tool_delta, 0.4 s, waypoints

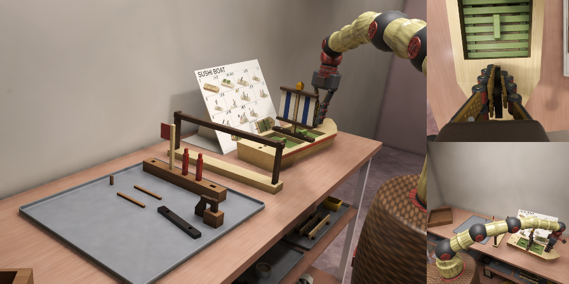R 433 468 1577, -8 99 -9, -74 0 67, 8. Camera 562, 3 35 94, 100 -8 0

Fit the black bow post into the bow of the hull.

R500500499500500500515
